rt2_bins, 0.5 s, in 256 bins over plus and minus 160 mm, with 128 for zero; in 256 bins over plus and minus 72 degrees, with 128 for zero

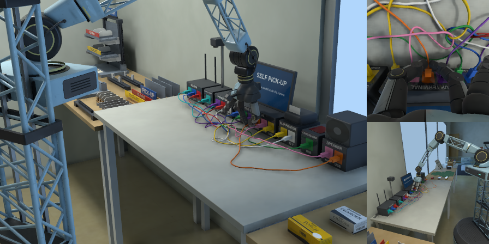R 729 -368 48, 14 -1 -99, 42 90 6, 1, tips 0 -12 175, 30 127 155, 0 12 178, -30 124 157. Base. Camera -932 -1194 705, 78 53 -33, 55 -83 -4

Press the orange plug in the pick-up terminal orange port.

0 130 129 129 128 128 128 254 128 128 128 128 128 128 128 128 128 128 128 128 128 128 128
